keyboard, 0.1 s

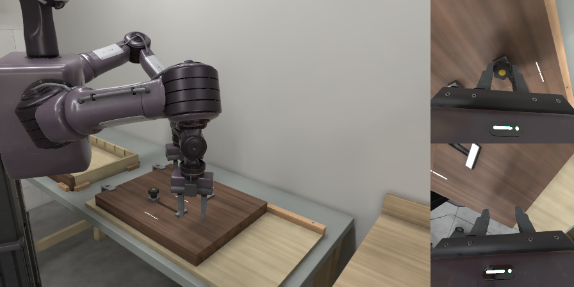R -49 521 819, 0 100 0, 100 0 -7, 48. L -104 549 1109, 0 100 0, 96 0 29, 32. Base. Camera 630, 1 35 93, 100 -3 0

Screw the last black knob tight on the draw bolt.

L> a1 e13 x9
